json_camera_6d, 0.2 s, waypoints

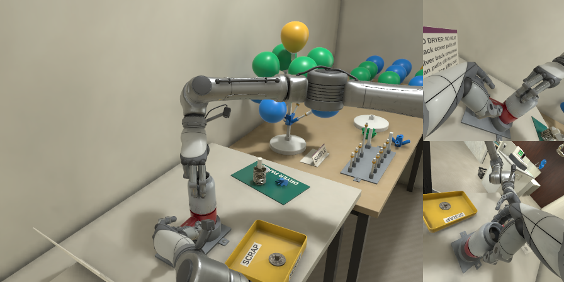R -29 113 1000, 4 88 46, -9 47 -88, 72, tips 11 6 134, 26 94 135, 7 94 135, -11 47 60. L -64 194 895, 28 -13 95, 96 10 -27, 30, tips 13 -19 134, 16 -82 135, 7 -47 81, -11 -43 72. Base. Camera 735, -4 -89 -46
{"right": {"position": [-0.029, 0.113, 1.000], "rotation": [0.995, 0.002, -0.097, -0.087, 0.467, -0.880], "gripper": 0.072, "thumb": [0.011, 0.006, 0.134], "index": [0.026, 0.094, 0.135], "middle": [0.007, 0.094, 0.135], "ring": [-0.011, 0.047, 0.060]}, "left": {"position": [-0.064, 0.194, 0.895], "rotation": [0.057, -0.986, -0.154, 0.958, 0.097, -0.271], "gripper": 0.030, "thumb": [0.013, -0.019, 0.134], "index": [0.016, -0.082, 0.135], "middle": [0.007, -0.047, 0.081], "ring": [-0.011, -0.043, 0.072]}, "base": [0.000, 0.000, 0.000]}

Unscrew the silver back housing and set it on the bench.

{"right": {"position": [-0.028, 0.113, 1.001], "rotation": [0.886, 0.184, -0.426, -0.462, 0.433, -0.774], "gripper": 0.083, "thumb": [0.010, 0.002, 0.134], "index": [0.026, 0.101, 0.135], "middle": [0.007, 0.100, 0.135], "ring": [-0.011, 0.044, 0.066]}, "left": {"position": [-0.064, 0.194, 0.895], "rotation": [0.057, -0.987, -0.153, 0.958, 0.098, -0.271], "gripper": 0.030, "thumb": [0.013, -0.019, 0.134], "index": [0.016, -0.083, 0.135], "middle": [0.007, -0.047, 0.081], "ring": [-0.011, -0.043, 0.072]}, "base": [0.000, 0.000, 0.000]}
